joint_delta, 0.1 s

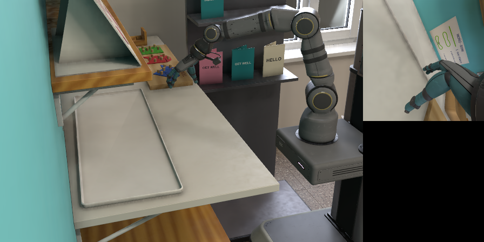R joints 25 9 -6 97 17 36 -49, 495 -230 88, 2 -27 -96, 100 5 0, 81, tips 13 -11 103, 20 89 104, 6 90 105. Torso joints 370. Base. Camera 905 1350 736, -22 -87 -44, -97 26 -3

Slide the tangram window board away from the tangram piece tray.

done
